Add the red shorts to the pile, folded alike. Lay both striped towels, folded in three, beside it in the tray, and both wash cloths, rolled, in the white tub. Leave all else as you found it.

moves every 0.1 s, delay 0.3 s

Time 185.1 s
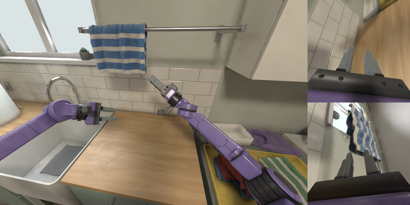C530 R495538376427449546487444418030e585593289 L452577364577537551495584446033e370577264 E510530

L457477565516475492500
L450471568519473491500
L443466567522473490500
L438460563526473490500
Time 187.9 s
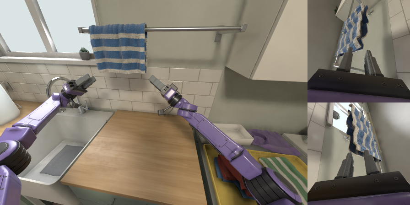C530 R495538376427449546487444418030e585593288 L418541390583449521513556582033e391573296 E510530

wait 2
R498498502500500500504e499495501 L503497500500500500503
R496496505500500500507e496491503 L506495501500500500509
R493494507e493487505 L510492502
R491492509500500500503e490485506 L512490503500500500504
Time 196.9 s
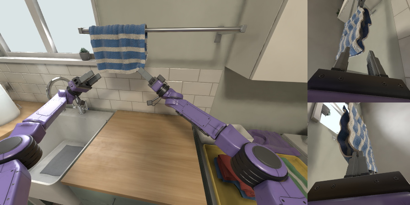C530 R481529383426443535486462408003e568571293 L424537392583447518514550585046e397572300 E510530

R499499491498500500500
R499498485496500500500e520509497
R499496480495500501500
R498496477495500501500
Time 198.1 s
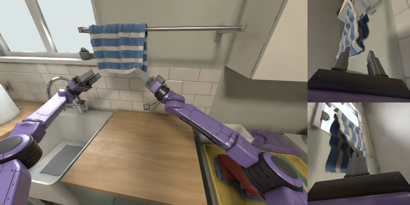C530 R479526367427446542486451414003e580580292 L424536392583447518514550585046e397571301 E510530

hold
hold
hold
hold
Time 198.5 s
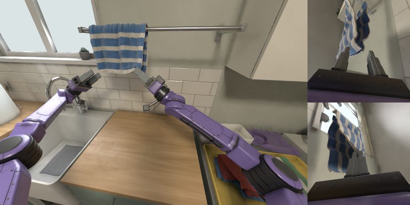C530 R480526367427446542487450414003e580581291 L424536392583447518514550585046e397571301 E510530

hold
hold
hold
hold
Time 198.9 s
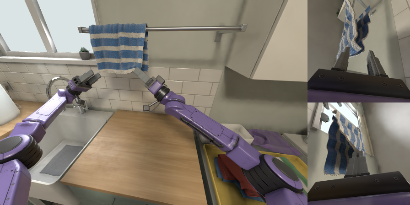C530 R480526367427446542487450414003e580581291 L424536392583447518514550585046e397571301 E510530

hold
hold
hold
hold
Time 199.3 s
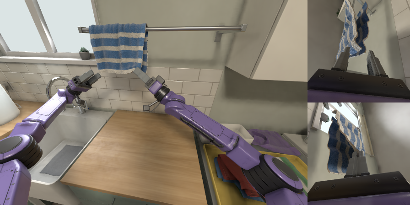C530 R480526367427446542487451414003e580581291 L424536392583447518514550585046e397571301 E510530

R500500500499501500500
hold
hold
R500499500500500500500
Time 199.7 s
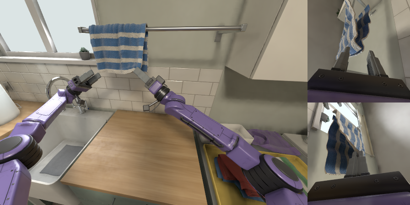C530 R480526367427446542487450414003e580581291 L424536392583447518514550585046e397571301 E510530

hold
hold
hold
hold
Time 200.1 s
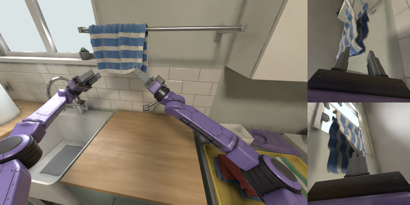C530 R479526367427447543486450414003e580582291 L424536392583447518514550585046e397571301 E510530

hold
hold
hold
hold
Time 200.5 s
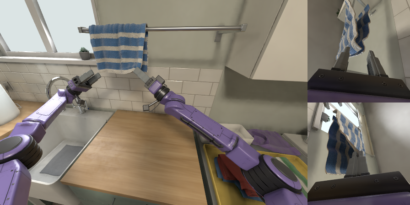C530 R479526367427447543486450414003e580582291 L424536392583447518514550585046e397571301 E510530

hold
hold
hold
hold
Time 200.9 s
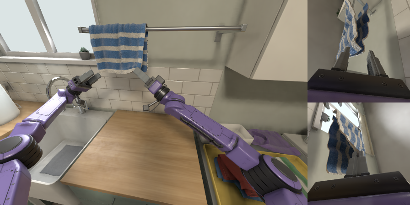C530 R479526367427447543486450414003e580582291 L424536392583447518514550585046e397571301 E510530

hold
hold
hold
hold
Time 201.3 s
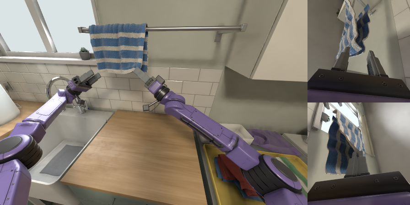C530 R479526367427447543486450414003e580582291 L424536392583447518514550585046e397571301 E510530

hold
hold
hold
hold
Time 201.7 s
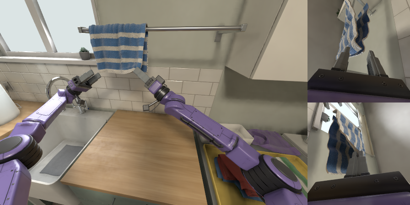C530 R479526367427447543486450414003e580582291 L424536392583447518514550585046e397571301 E510530

hold
hold
hold
hold
hold
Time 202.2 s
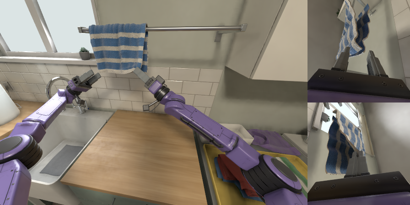C530 R479526367427447543486450414003e580582291 L424536392583447518514550585046e397571301 E510530

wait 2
L502502499503499497500
L504505498507498494503
L507508496511497490500
L509509495514496488500
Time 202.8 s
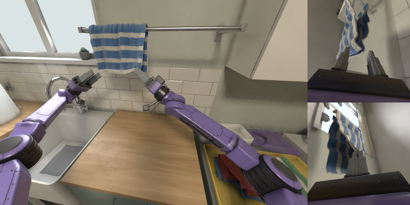C530 R479526367427447543486450414003e580582291 L424536392583447518514550586046e397572301 E510530

L510507494515496487500
L510504495514496488500
L510500496510497491500
L510496496
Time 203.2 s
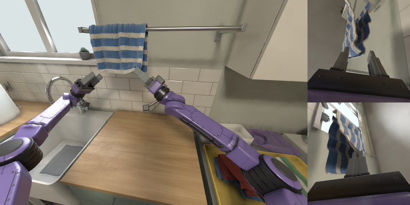C530 R479526367427447543486450414003e580582291 L426539391575435513515535592049e396576301 E510530

R500500499 L510492497
L510487497500500500500
L510483498
L509480498
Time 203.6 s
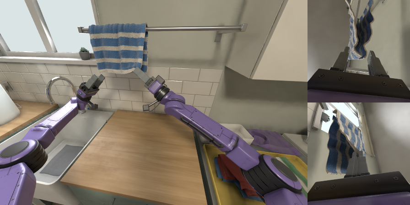C530 R479526367427447543486450414003e580582291 L429539390569428509515526595049e397578301 E510530

L507480499
L506482499
L503488499
hold
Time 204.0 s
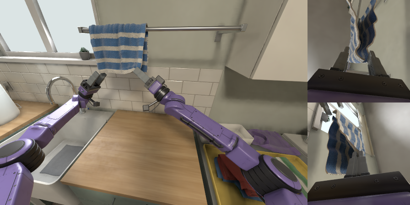C530 R479526367427447543486450414003e580582291 L433532389569428508515526595049e396575300 E510530

L500498500
hold
hold
hold
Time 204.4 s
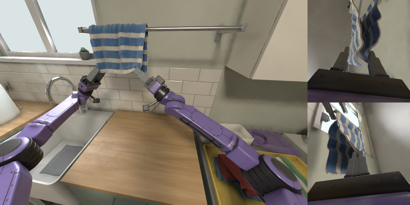C530 R479526367427447543486450414003e580582291 L433529389569428509515526595049e396574300 E510530

hold
hold
hold
hold
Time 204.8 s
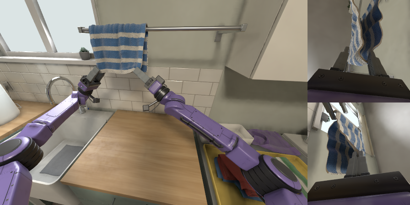C530 R479526367427447543486450414003e580582291 L433529389569428509515526595049e396574300 E510530

hold
hold
hold
hold
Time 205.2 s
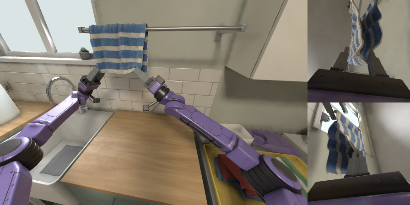C530 R479526367427447543486450414003e580582291 L433529389569428509515526595049e396574300 E510530

hold
hold
L500500499500500500487
L500500498500500500473
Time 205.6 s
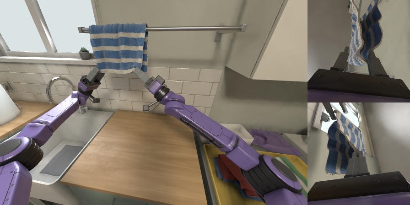C530 R479526367427447543486450414003e580582291 L433529389569428509515526595049e396574300 E510530

L499500497
L499500497500500500490
L499500497500500500478
L500499497
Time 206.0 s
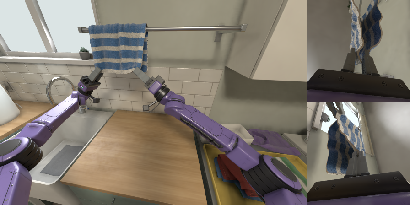C530 R479526367427447543486450414003e580582291 L433529389569428509515526595022e396574300 E510530

hold
hold
L500500499
hold
